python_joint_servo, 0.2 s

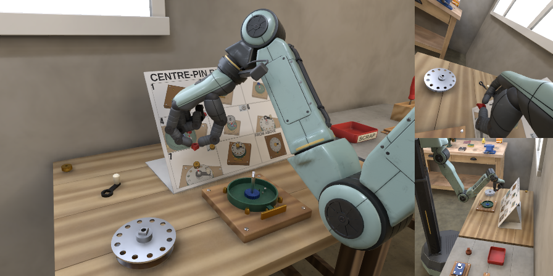R joints 19 18 123 33 -112 -33, 561 -40 131, 2 2 -100, 82 57 3, 3, tips 22 39 129, 25 68 131, 8 54 76, -13 51 67. Torso joints 559. Base. Camera 198 364 365, 58 -72 -37, -77 -63 1
arm.servo_j([0.326, 0.313, 2.140, 0.577, -1.951, -0.580])
arm.gripper.move(0.003)
arm.move_thumb(0.022, 0.039, 0.129)
arm.move_index(0.025, 0.068, 0.131)
arm.move_middle(0.008, 0.054, 0.076)
arm.move_ring(-0.013, 0.051, 0.067)
torso.move(0.559)
base.move(0.000, 0.000, 0.000)

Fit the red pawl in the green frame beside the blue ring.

arm.servo_j([0.377, 0.225, 2.268, 0.454, -1.923, -0.444])
arm.gripper.move(0.000)
arm.move_thumb(0.023, 0.044, 0.127)
arm.move_index(0.026, 0.063, 0.129)
